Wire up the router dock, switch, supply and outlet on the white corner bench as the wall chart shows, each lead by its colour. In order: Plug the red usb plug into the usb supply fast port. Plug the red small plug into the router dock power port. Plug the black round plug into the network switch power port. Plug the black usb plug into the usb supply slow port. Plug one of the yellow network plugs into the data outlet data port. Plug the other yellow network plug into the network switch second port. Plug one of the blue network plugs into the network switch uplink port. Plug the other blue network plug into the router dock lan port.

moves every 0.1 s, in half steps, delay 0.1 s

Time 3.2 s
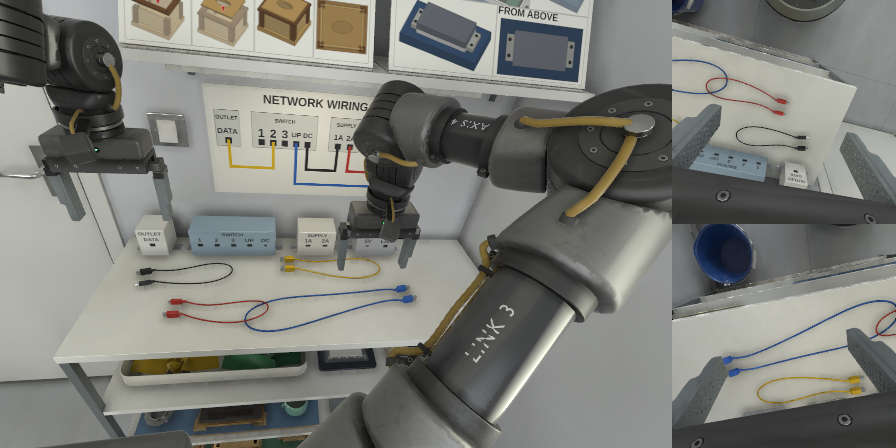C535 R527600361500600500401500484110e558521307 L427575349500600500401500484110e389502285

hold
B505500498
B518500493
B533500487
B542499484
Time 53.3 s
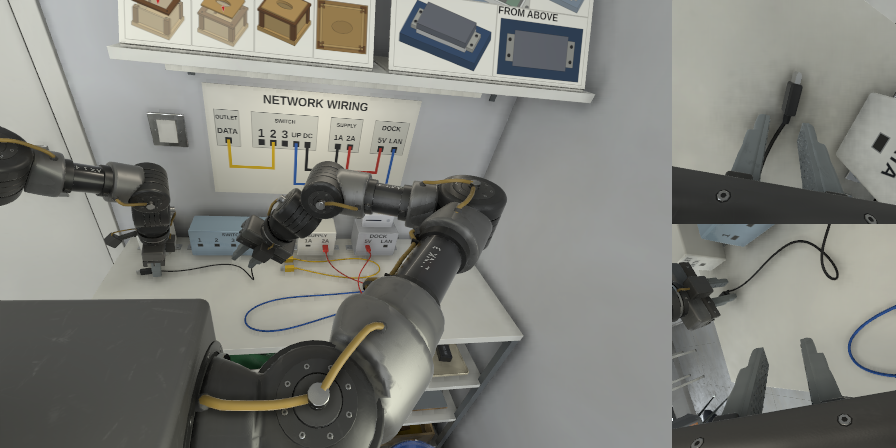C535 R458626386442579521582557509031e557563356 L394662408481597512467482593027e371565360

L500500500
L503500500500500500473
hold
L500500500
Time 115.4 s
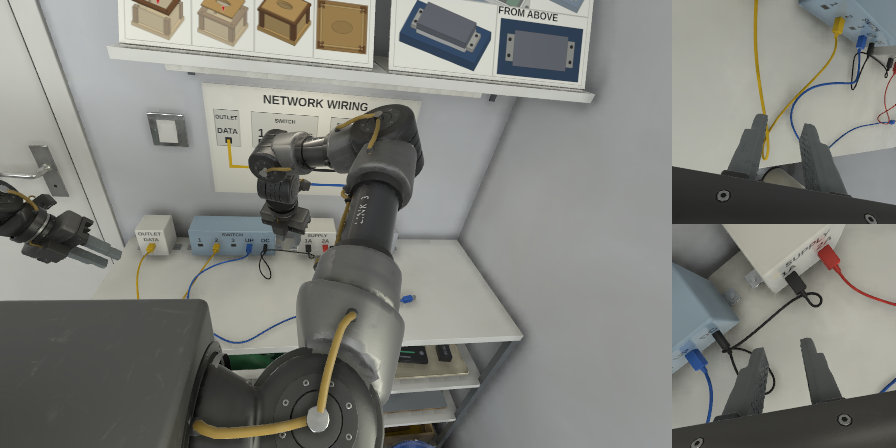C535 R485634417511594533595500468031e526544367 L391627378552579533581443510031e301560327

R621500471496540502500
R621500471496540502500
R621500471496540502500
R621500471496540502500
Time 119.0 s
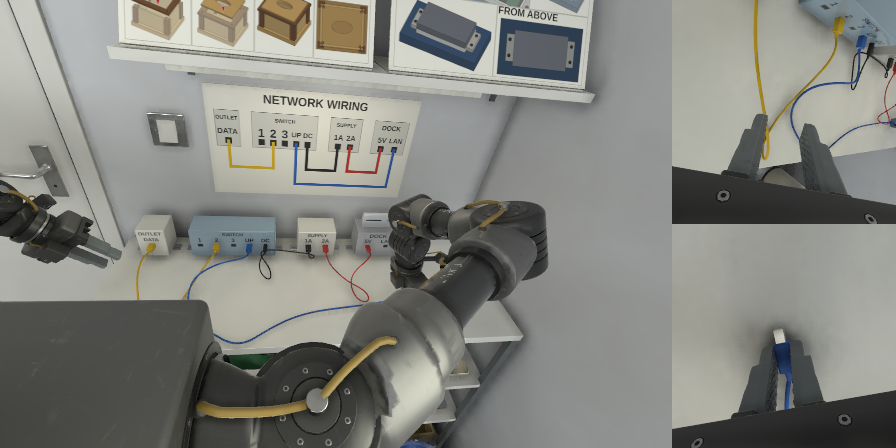C535 R566662399525596509536500407013e571566344 L391627378552579533581443510031e301560327

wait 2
R498478499 L519502501501500491496
R491456499503496502500 L538506502501502481500
R459448502513486509500 L555510502501504471500
R424456502524474517500 L560510501500504466500
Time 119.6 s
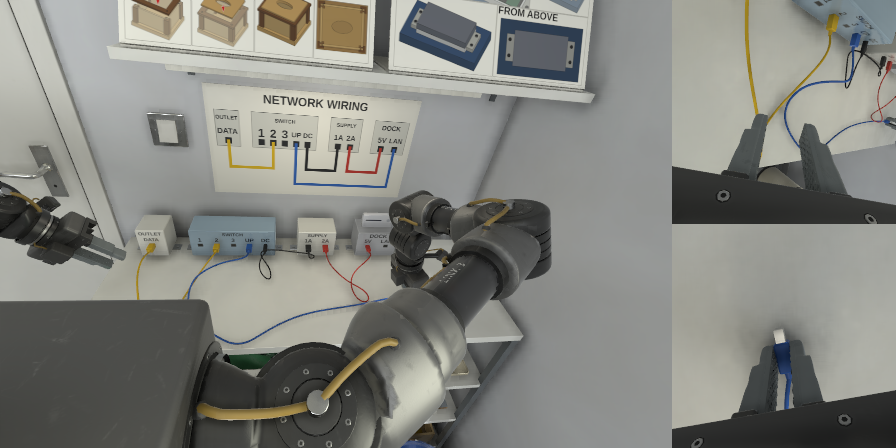C535 R565657399523597512538502408013e574563341 L396627378558574533577436509027e301566328

R392466504535464527500 L565510502500504463500e504560505
R374476501540458534500 L566510503501506464500
R368482499540456536500 L566510503501506464500
R365480499540454541500e538524441 L565508505502504462500
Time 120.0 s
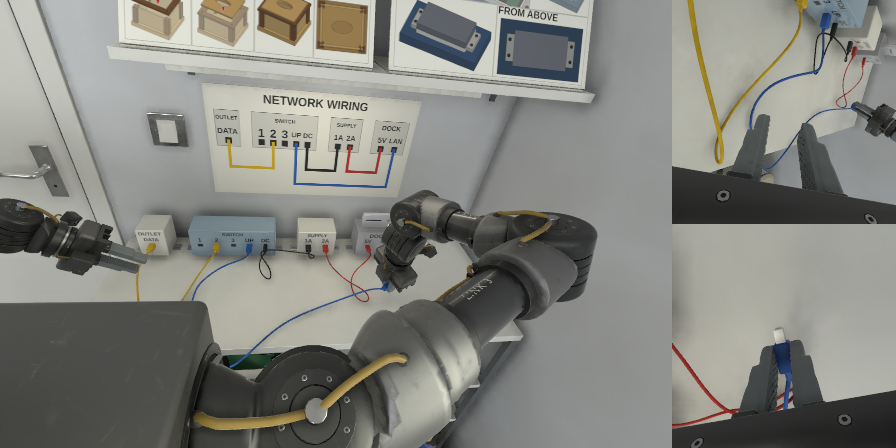C535 R547651399504594533554526420013e580564332 L407629379573561531562422507027e302575329

R365478497536454543500 L564508504502504462500
R361476494535454544500 L564510504502504462500
R363478493532456548500 L564510504502504462500
R367476490530456551500 L564508504503504465500
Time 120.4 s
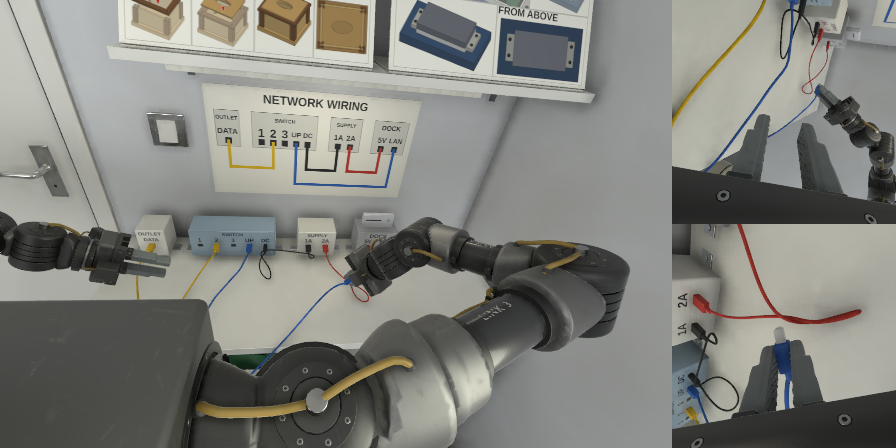C535 R520647399467580551563558449013e586570323 L420631380587540529541409504027e306589331

R366474488527456551500 L564508504503504465500
R367472486524456552500e481534533 L565508505503502465500
R366472485522456552500 L568508505502502467500
R367472483519456553500 L570506506503502472500e558560515
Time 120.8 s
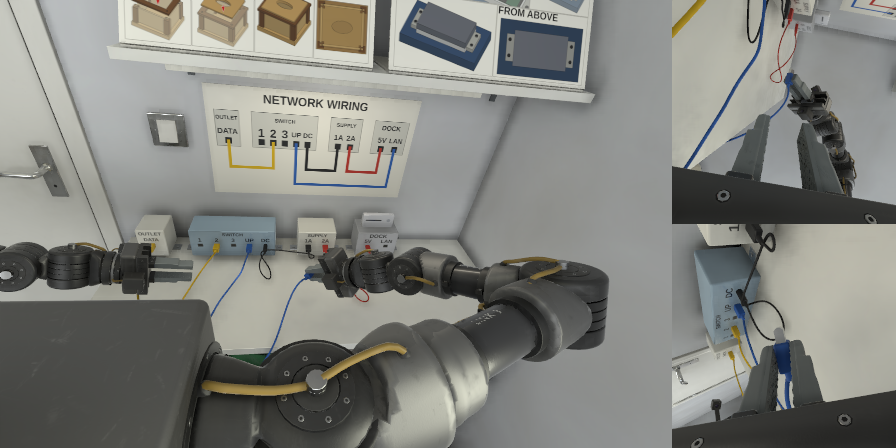C535 R494642396430553547549584478013e584577325 L433633381595518527518402502027e313604332

R369474480513456554500 L571506507503502482500
R379474480510456554500 L569504507503500490500
R398480481506464546500 L557502506501500496500
R424484485504474535500 L541502505
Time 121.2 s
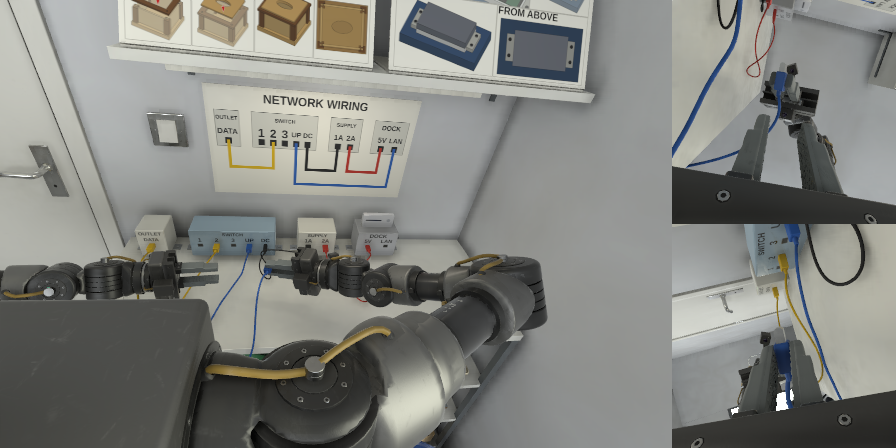C535 R468637393405519526519598497013e574587338 L447634382597504526504400500027e325614336

R457490491502486518500 L522500501
hold
hold
R500502500500500500500
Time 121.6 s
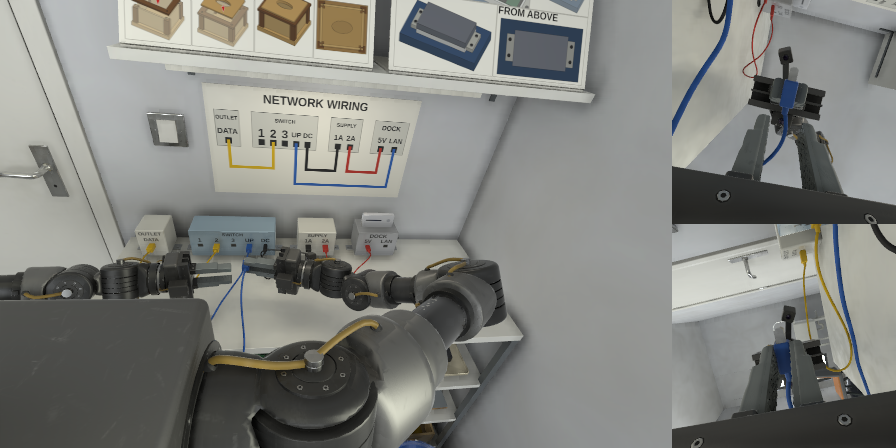C535 R458634391401504514504600500013e567595344 L453634383597504526504400500027e330616338

R500502500
hold
L500500500
L509500501498502499500
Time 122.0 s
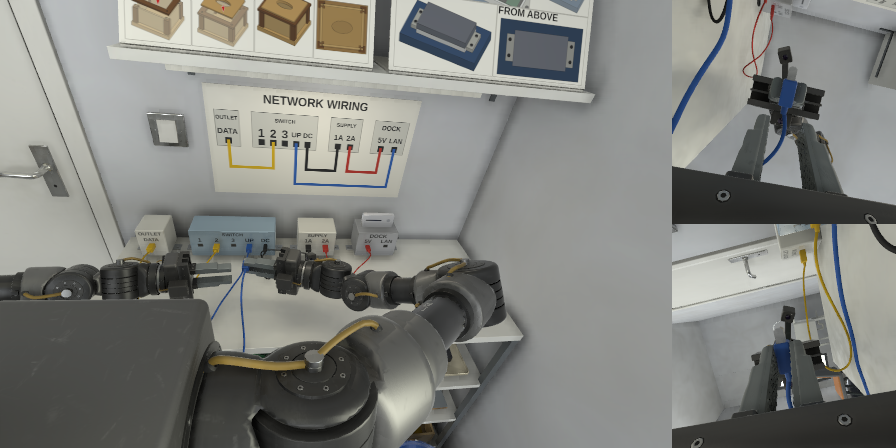C535 R458635391401504514504600500013e567595344 L453634383597504526504400500027e330616338

L523502502498508499500
L532502503498510499500
L532502503500508500500
L526500501500506500500
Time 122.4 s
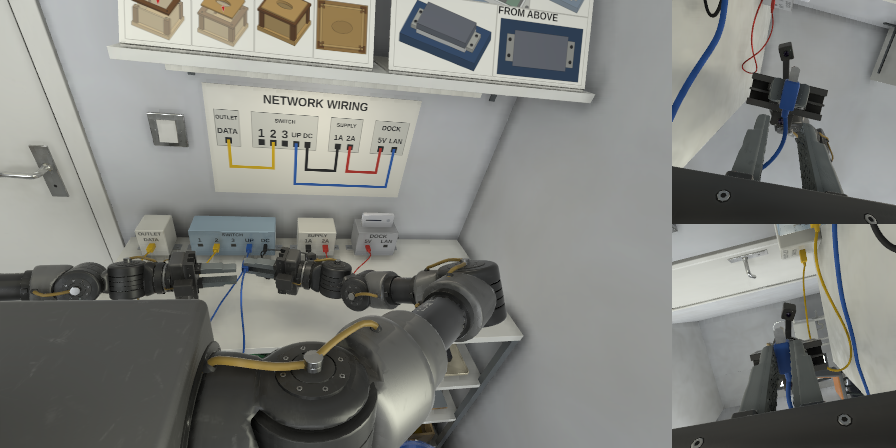C535 R458635391401504514504600500013e567595344 L456634383598503522503400501027e333616340

L519500501
L513498499
hold
hold
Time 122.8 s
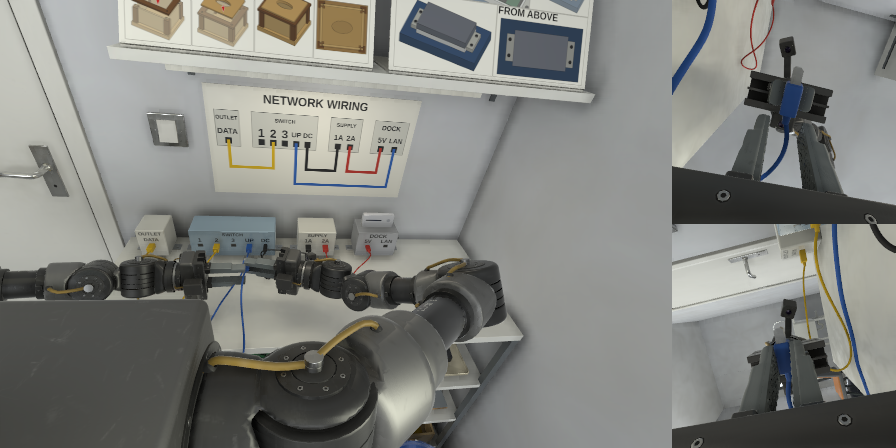C535 R458635391401504514504600500013e567595344 L461634383598503519503400501027e337616342

L500500500
hold
L500500500500500500473
hold
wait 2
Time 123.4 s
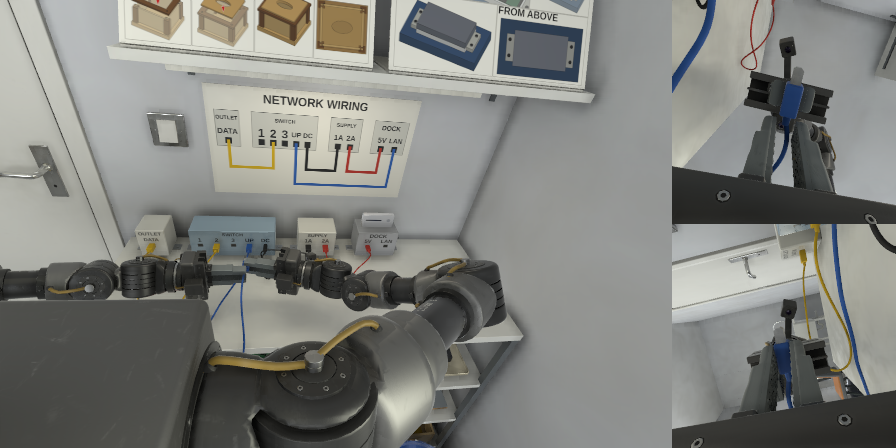C535 R458635391401504514504600500013e567595344 L461634383598503519503400501009e338616342

hold
hold
hold
hold
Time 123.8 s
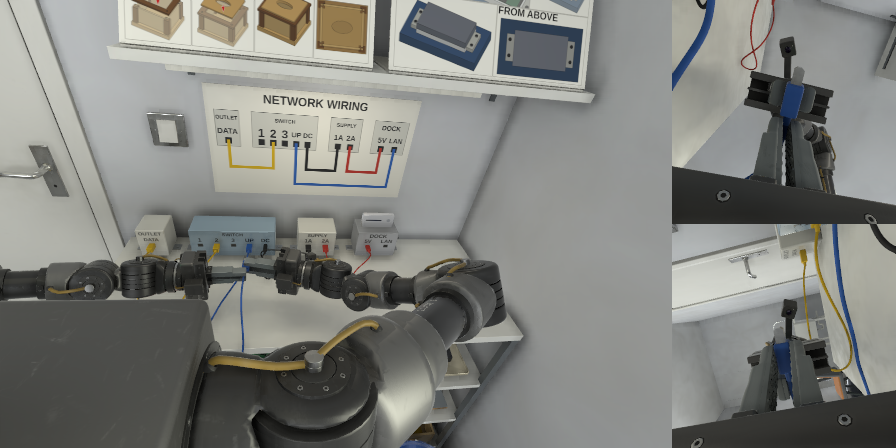C535 R458635391401504514504600500013e567595344 L461635383598503519503400501006e338616342

hold
hold
R500500500500500500520
hold
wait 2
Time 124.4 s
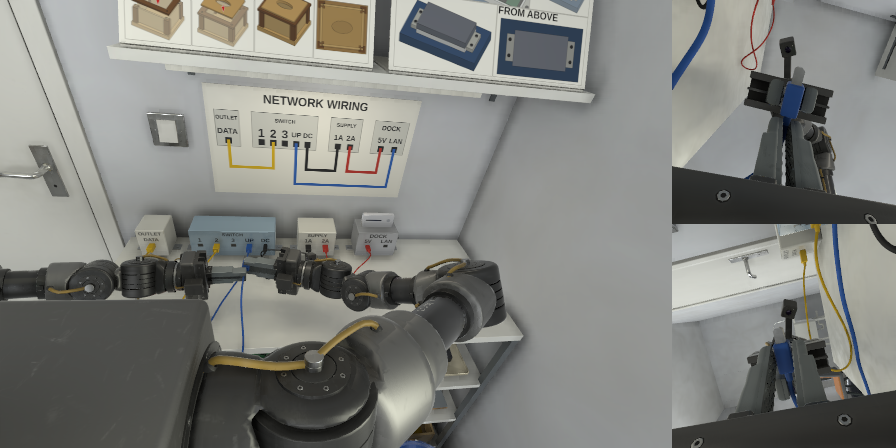C535 R458635391401504514504600500024e567595344 L461634383598503519503400501006e338616342

hold
hold
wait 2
R515498496502500494500 L500500500499498509500
R528496495502502487500 L500500500498498520500
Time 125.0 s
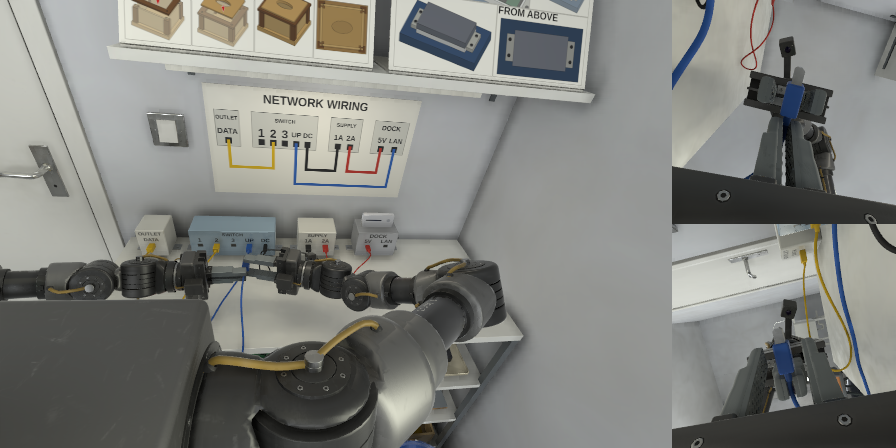C535 R458635391401504514504600500033e567595344 L461635383598504519503400501005e338616342

R527492497504504471500 L503500500496498529500
R513490499506506457500e517422500 L503502500498498533500e501432533
R502488501507506449500 L500502500497498535500
R499490502508508447500 L497500500496496536500
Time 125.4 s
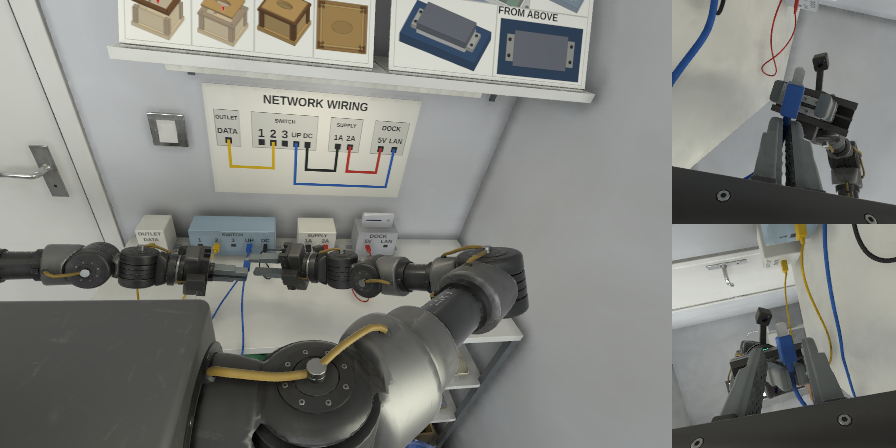C535 R462633390405524518525597503033e572586342 L461635383595522521522403503005e337608346

R499490502510508445500 L498500499496496536500
R502488501511508447500 L500500500499496536500
R503486502511508447500 L498500499499498536500
R503486502512508449500e458420534 L497500500497498535500
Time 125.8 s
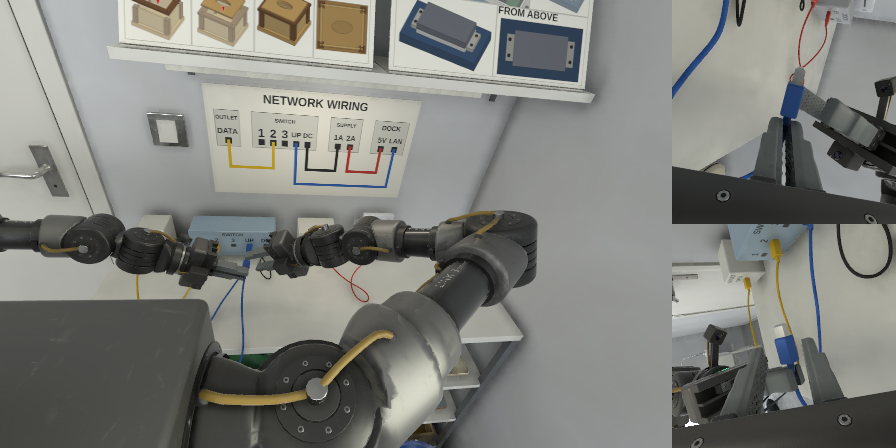C535 R462631391420555525558581507033e570571345 L461635384586545523545411506005e340594352

R500488503511506457500e453430535 L497500500498498530500
R500492503508504469500e461444526 L497500500499498522500
R502496501504504483500 L498500499499498512500
R502498501502502494500
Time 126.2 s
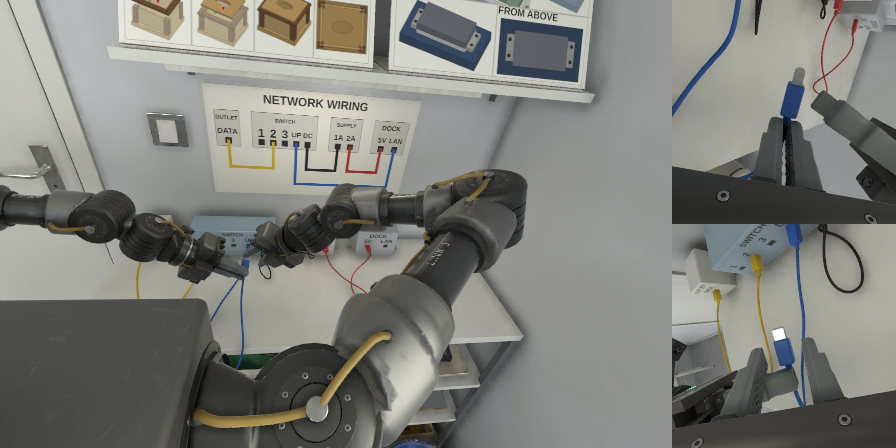C535 R463629391438571533577563510033e563558351 L460635384577560523560420507006e346582356

hold
hold
hold
R483514496505494493500
R471526492511490488500
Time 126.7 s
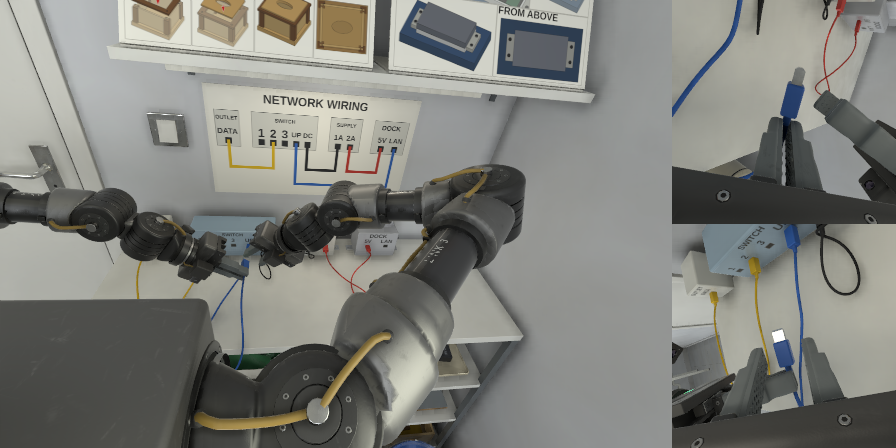C535 R463629391439572533578562509033e562556351 L461635383576561523561421508006e347581356

R470530493510492490500
R481522496 L499500502
R491512499
hold
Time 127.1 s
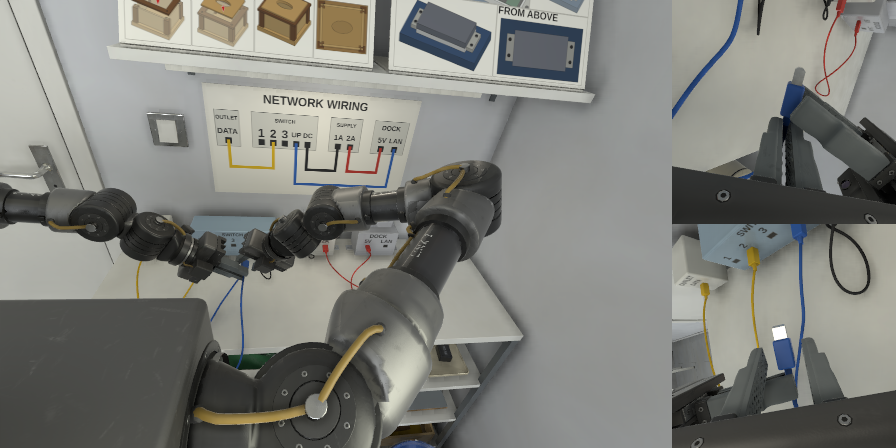C535 R458634390442574534581556516033e556557356 L460635384576561523561421508006e347581356

hold
hold
hold
hold
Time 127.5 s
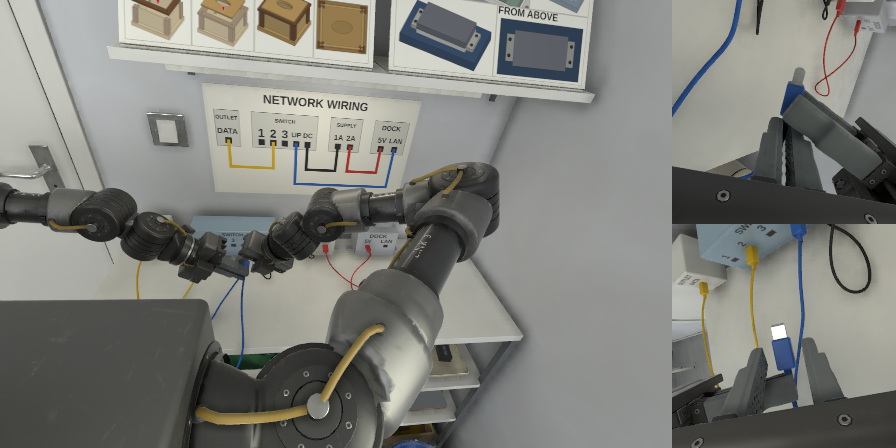C535 R458635390442574535581557516033e556558357 L461635384576561523561421508006e347581356

R501500498500500500467
hold
R500500500
hold
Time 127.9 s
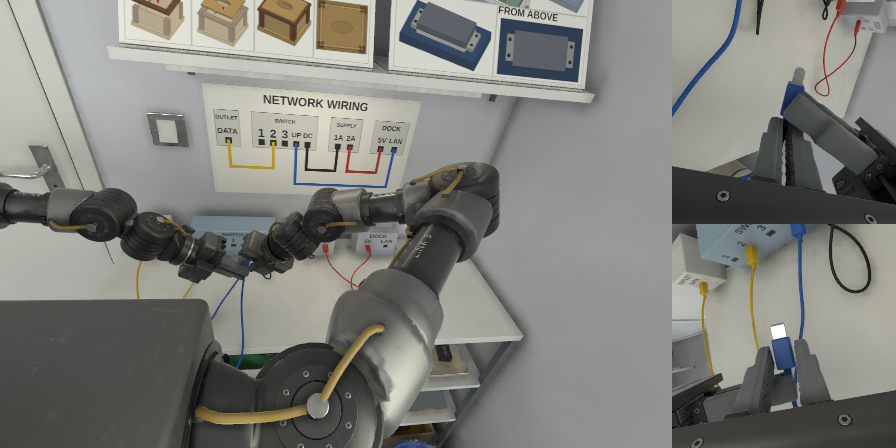C535 R458635390442573534581557516016e556558356 L461635384576561523561421508006e347581356

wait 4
L498498499502500501526
hold
hold
hold
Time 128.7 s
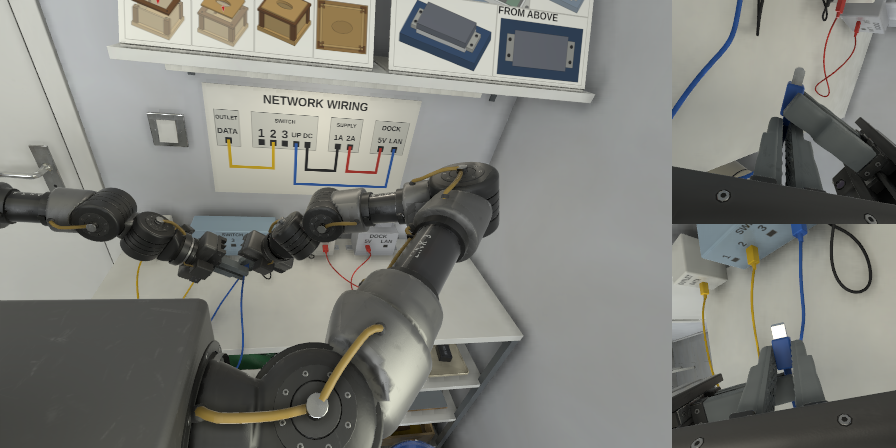C535 R458634390442573535581557516015e556558356 L460635384576561524561421508006e347581356

hold
hold
L502498501
hold
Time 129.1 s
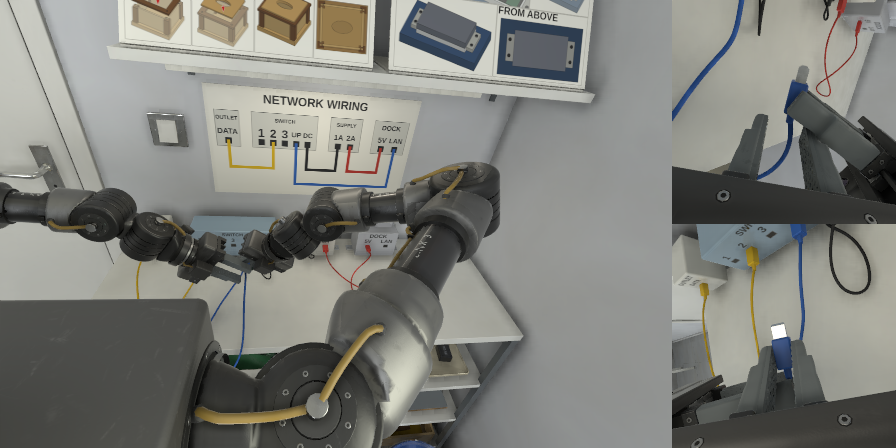C535 R458634391442573535581557516015e556558356 L460635383576561523561421507031e347581356

hold
L485484497
R503502500 L465472490
R529504508501500496500 L438464487500498503500
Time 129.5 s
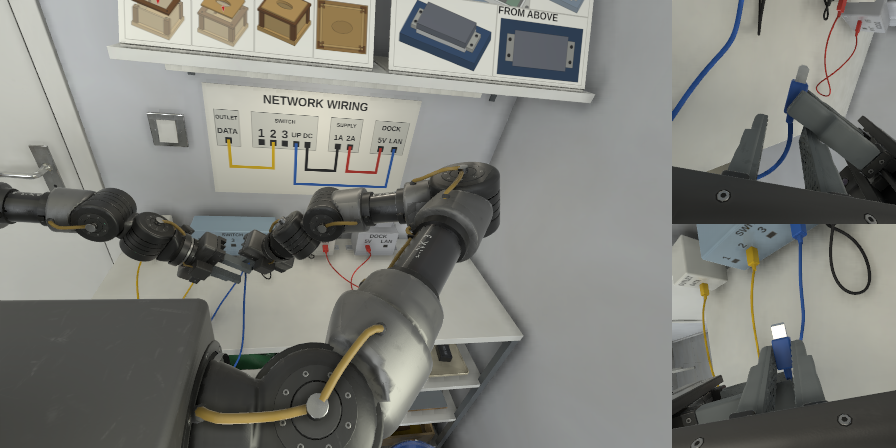C535 R458634391441573535581557516015e556558356 L460635383576561523561421507031e346580356

R560508519501500488500 L416466487501498506500
R590506532500500486500e543488464 L398476488502498511500e417456468
R605508539500502483500e542486461 L385488492502496514500e415454464
R611508540500502483500e540488462 L380494493503496517500
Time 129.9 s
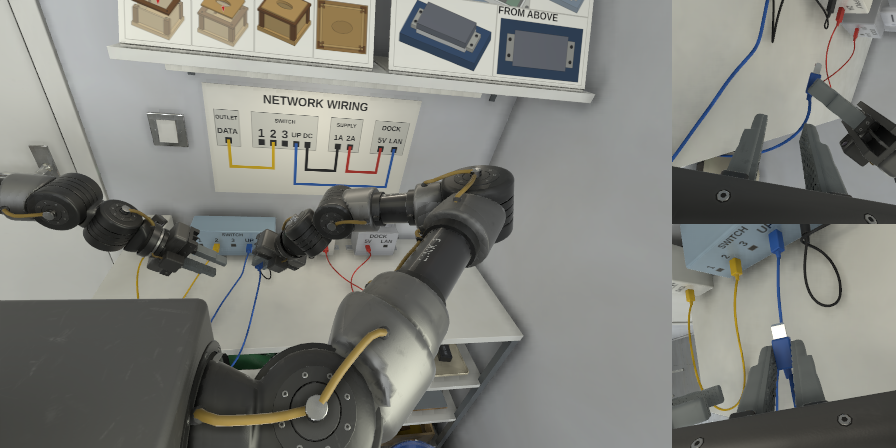C535 R471636395447577535585551517015e563556350 L442628381572564525565424507032e329571350

R613510542501502481500 L373498492503494520500
R612510543501502481500e536508467 L373498492503494520500
R613510542501502481500e532510469 L373498492503496520500
R613510542501502481500 L373498492503496520500
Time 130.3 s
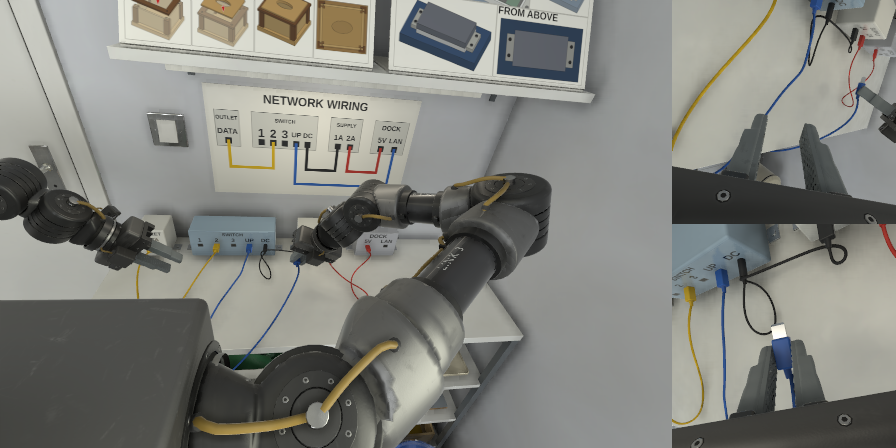C535 R490637403456582536590541516015e569556345 L420627379564571529572431508032e317566342

R613508542501502481500 L374498494503496520500
R613508542501502481500 L395498496503496517500
R613508542501502481500 L424500497502496511500
R615510543501502481500e509508491 L458500497
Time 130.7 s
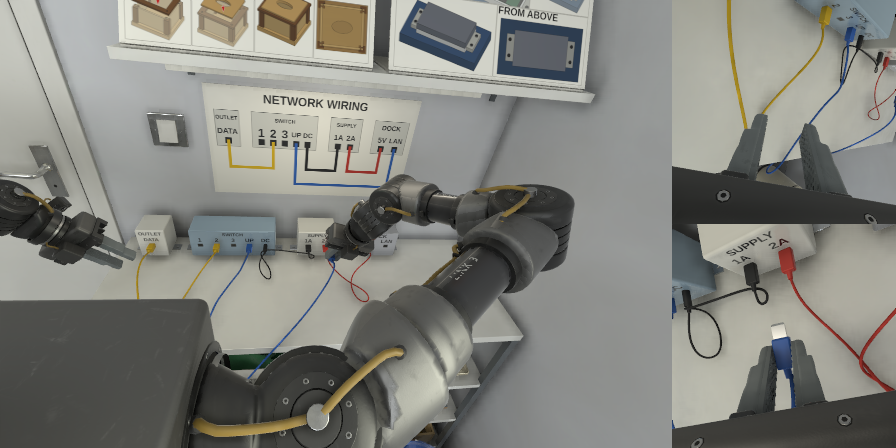C535 R513639411467587537594529515015e573557340 L397626378554577533580440509032e303561330

R615510543501502481500e505510496
R615510543501502481500e499504502 L497500500499500502500
R607512542504502481500
R596518544504502481500 L500500500
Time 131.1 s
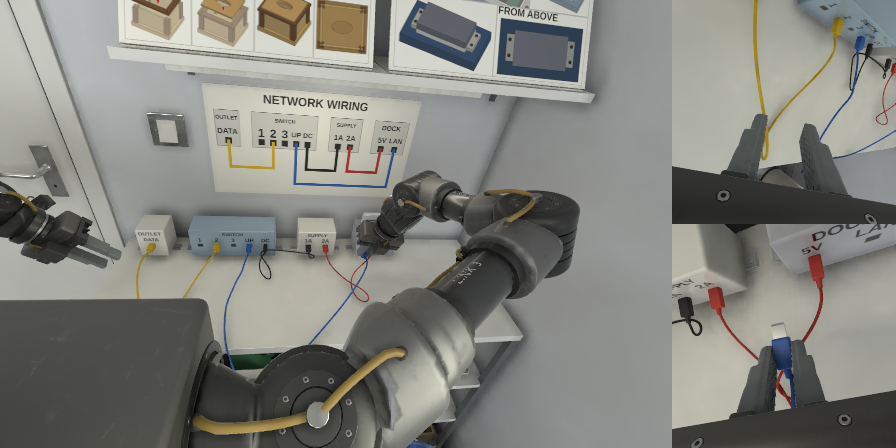C535 R535641419478590538597518514015e574559339 L391626378552578534581442510032e301561327

R582526547503502482500
R558538549502502484500e476532534
R539548548503502485500e470538538
R524546539503502490500e471530533
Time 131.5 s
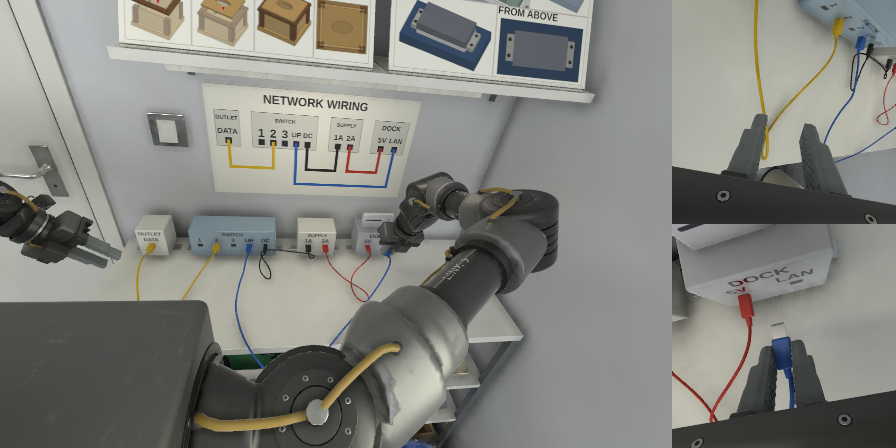C535 R552646429489591539599506514015e571562344 L391626378552579534581442510032e301561327

R513534529503502492500
R506516516
hold
hold
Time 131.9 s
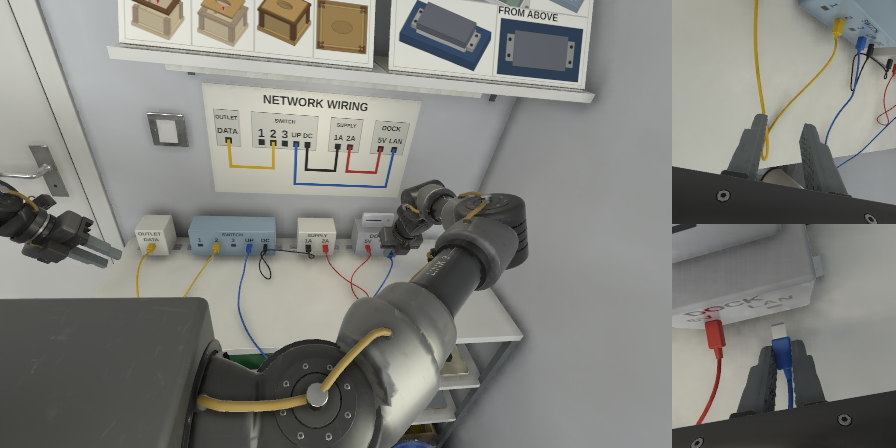C535 R556653435495591540599500513015e566566349 L391627378552579534581442510032e301560327

hold
hold
R497500510498500499500
R495500521
R494500523498500499500
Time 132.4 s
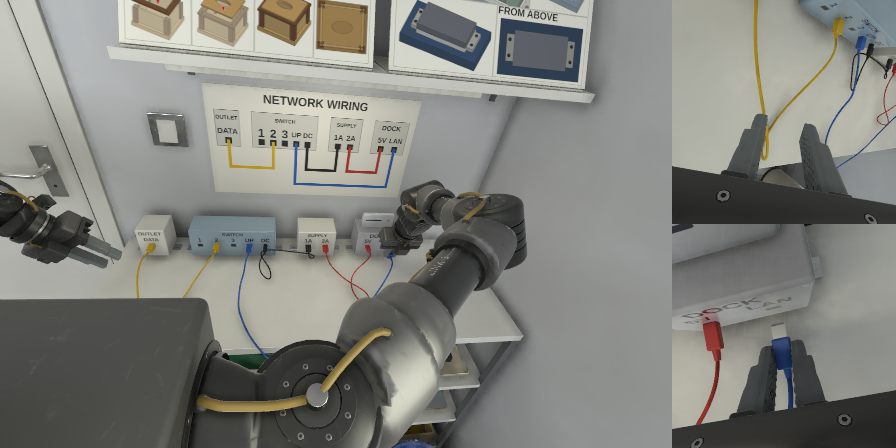C535 R556653435495591540599500512015e565566350 L391626378552579534581442510032e301561327

R496500517
R499500512
R501500508
R500498507
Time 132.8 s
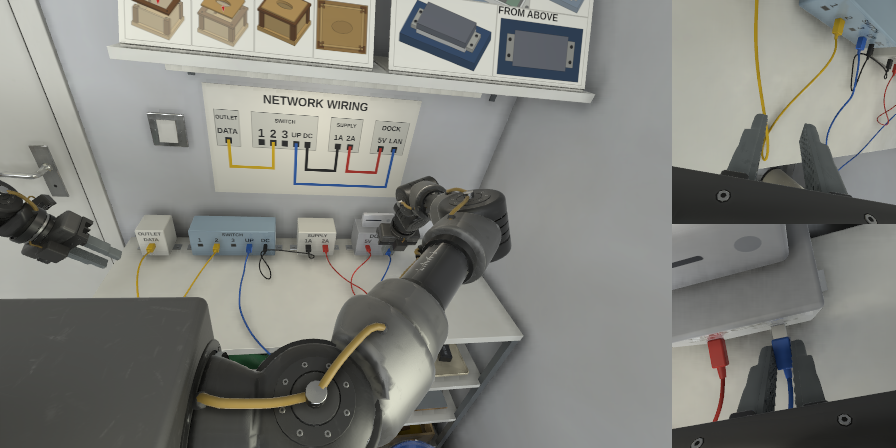C535 R555654439495592539599500512015e561567353 L391627378552579534581442510032e301561327

hold
hold
R499498509
R498498513
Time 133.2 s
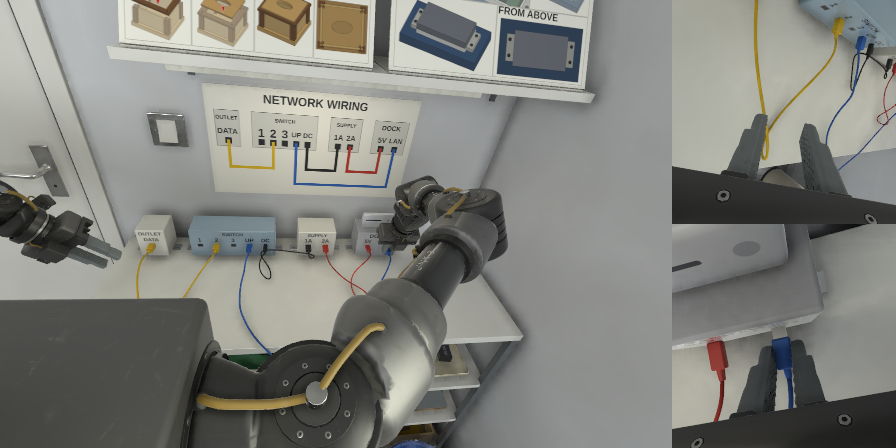C535 R555654439495592539599500512015e561567354 L391626378552579534581442510032e301560327

R498498516
R497498518
R497498518
R498498520
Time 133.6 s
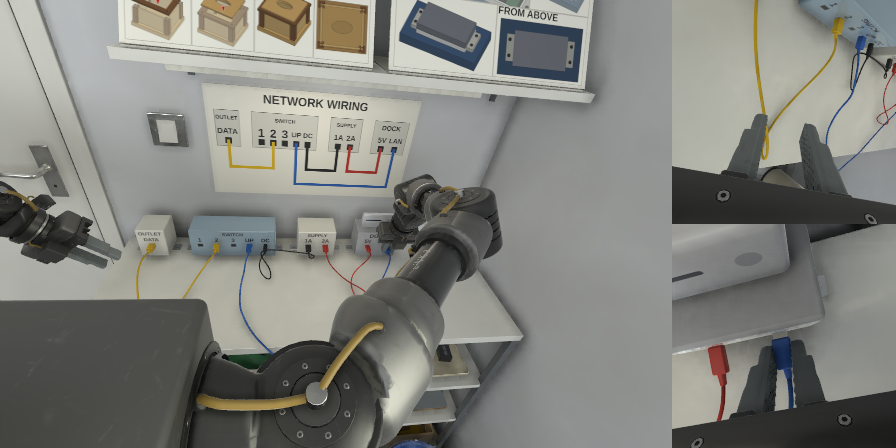C535 R555654441495592538599500512015e559568355 L391626378552579534581442510032e301560327

R498498520
hold
hold
R498498520
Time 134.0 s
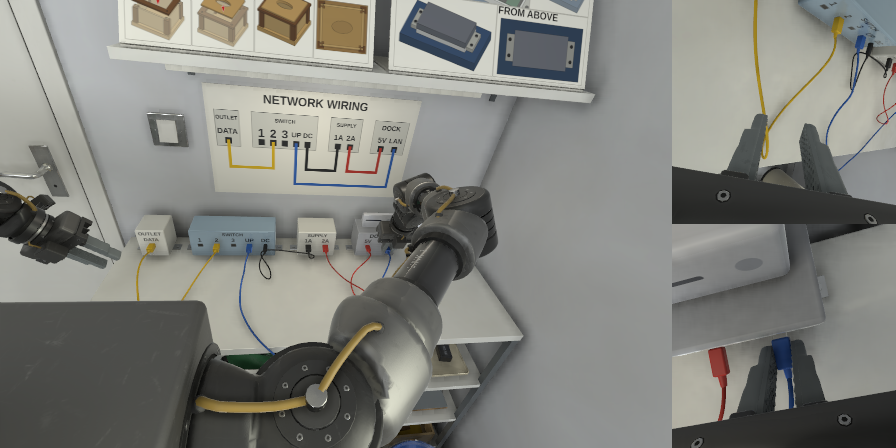C535 R555654441495593538599500513015e557568356 L391626377552579534581442510032e301560327

R498498523
hold
hold
hold
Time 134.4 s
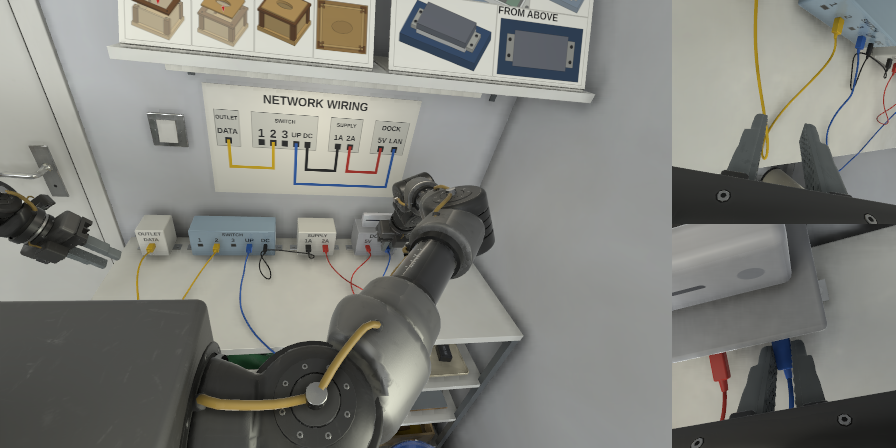C535 R555654442495593538599500513015e557568357 L391626378552579534581442510032e301560327

hold
R497498510503500500500
R499498504
R500498500500500500500
R500498497
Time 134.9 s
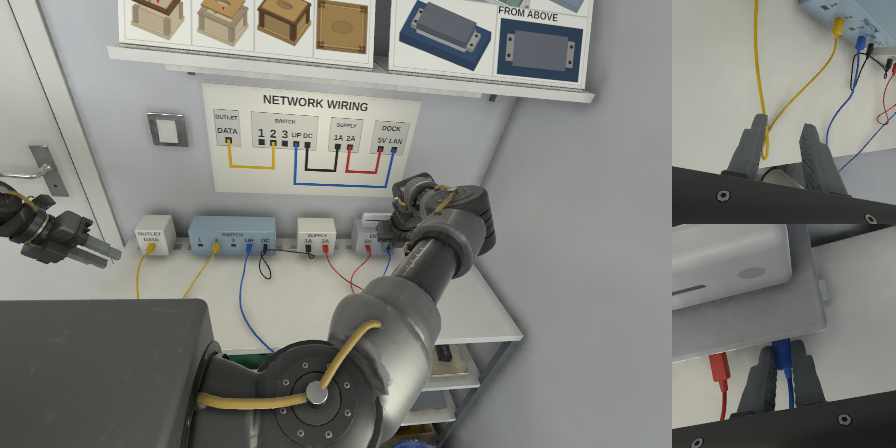C535 R555654442496592538599499513015e557568357 L391626378552579534581442510032e301560327

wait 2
R500498497 L500500500
hold
R501498496500500500518
hold
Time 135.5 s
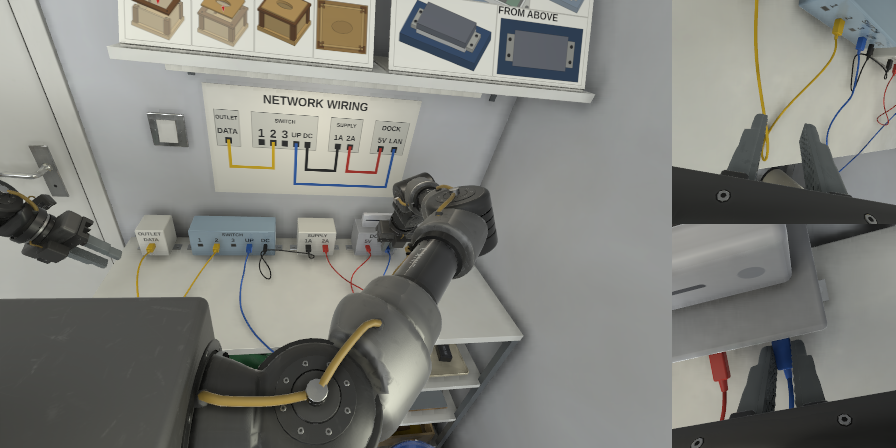C535 R555654442496592538599500513015e558568356 L391627378552579534581442510032e301561327

R500498497
hold
hold
hold
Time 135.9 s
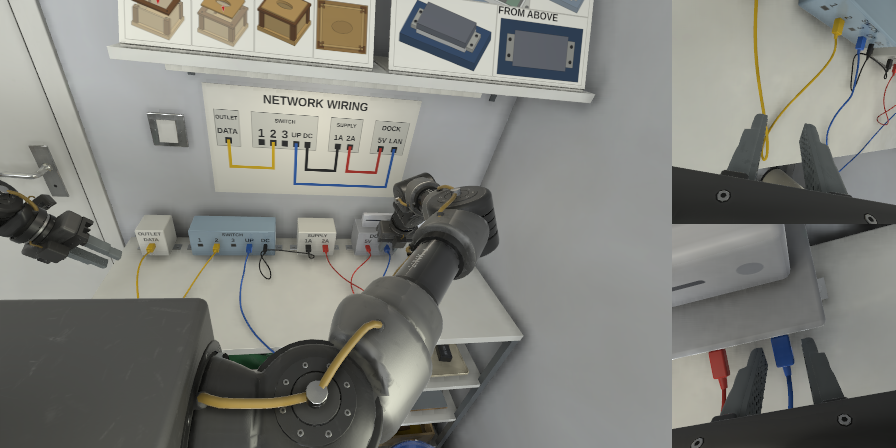C535 R555653441496592538599500512033e558568356 L391627378552579534581442510032e301561327

hold
hold
R499474487
R500446476
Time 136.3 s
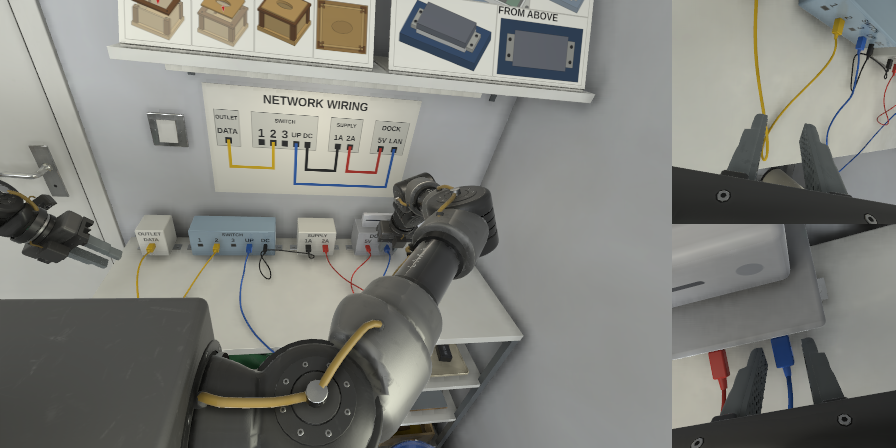C535 R555654441496592538599500512033e558568356 L391627378552579534581442510032e301561327

R505422462
R507416453 L500498497
R508410444
R506410440
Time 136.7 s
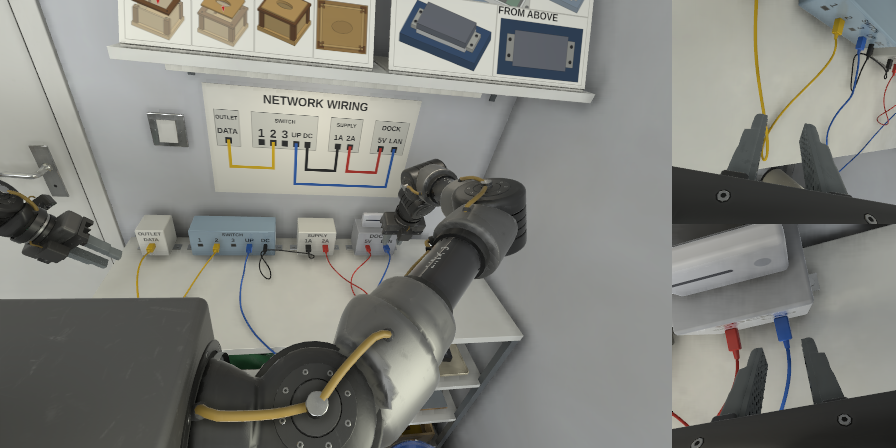C535 R556640435496592538599499512033e565559349 L391627378552579534581442510032e301561327

R505416445e536452447
R505430452
R502456470497500500500
R502482487
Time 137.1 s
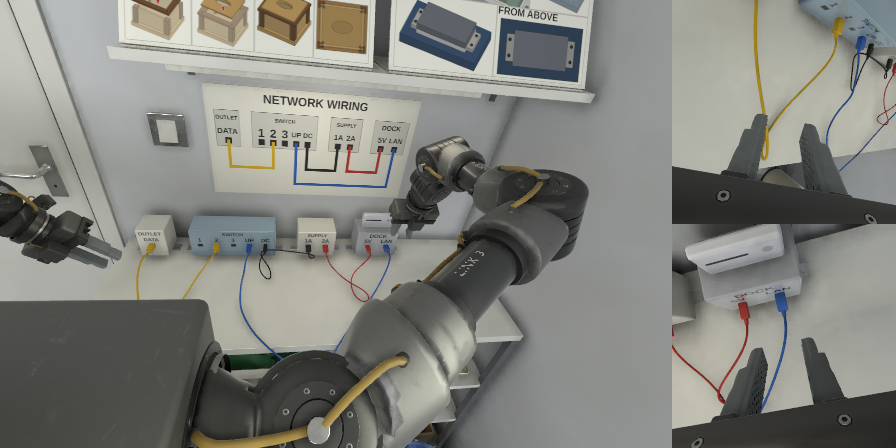C535 R557624425496592539599499513033e573551338 L391627378552579534581442510032e301561327

hold
hold
hold
hold
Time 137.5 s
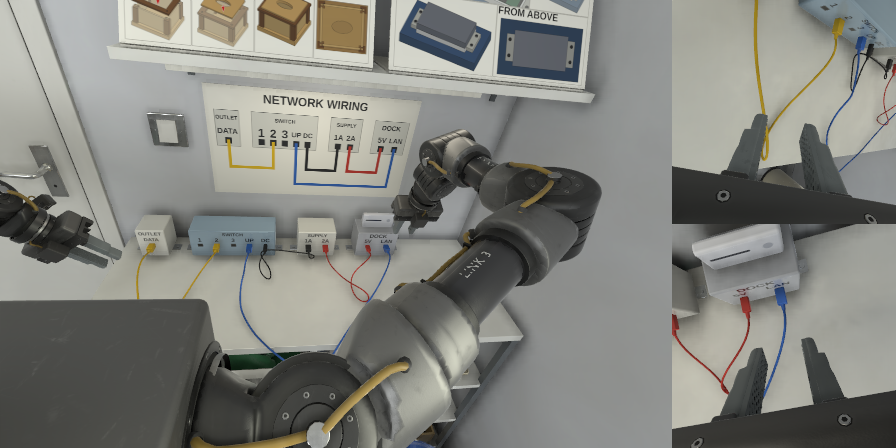C535 R557622423496593538599499513033e574549337 L391627378552579534581442510032e301561327

hold
hold
hold
hold
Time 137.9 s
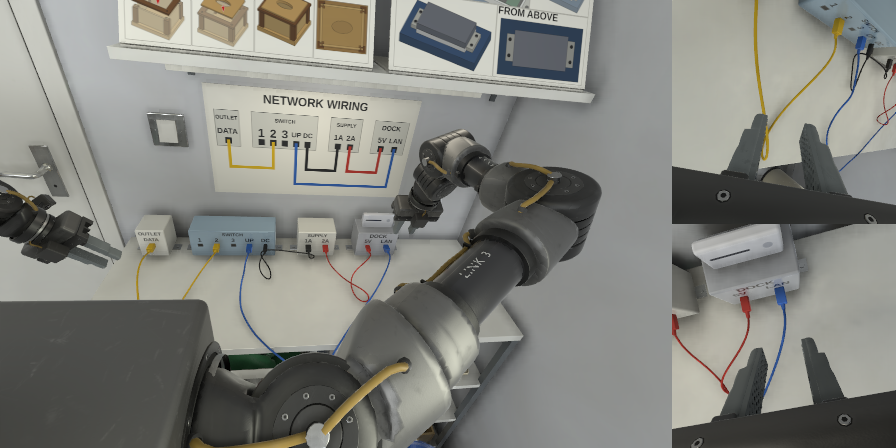C535 R557622423496593538599499512033e574549337 L391626378552579534581442510032e301561327

hold
hold
hold
hold
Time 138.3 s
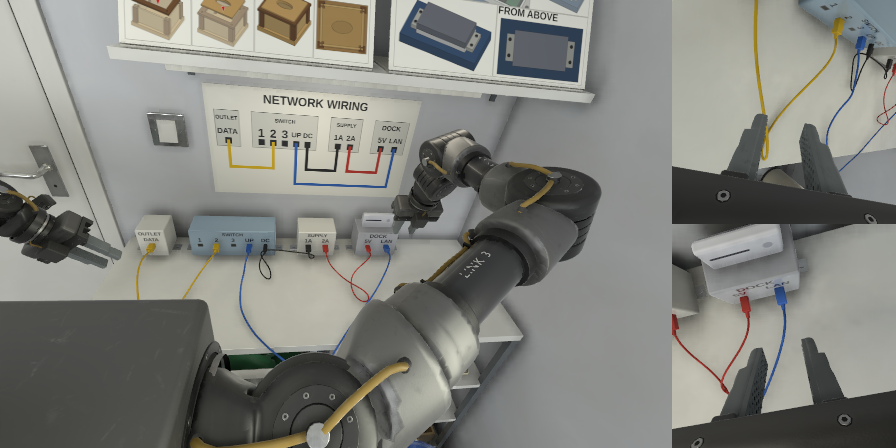C535 R557622423496593538599499512033e574549337 L391626378552579534581442510032e301561327

hold
hold
hold
hold
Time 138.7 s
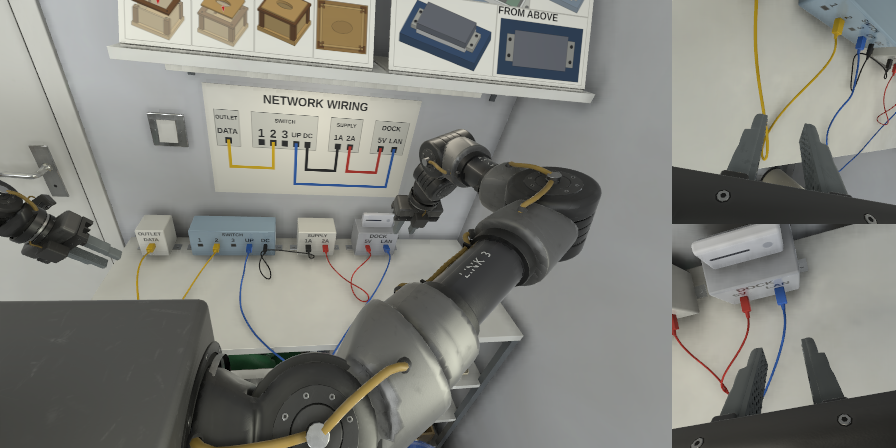C535 R557622423496593538599499512033e574549337 L391627378552579534581442510032e301561327

done
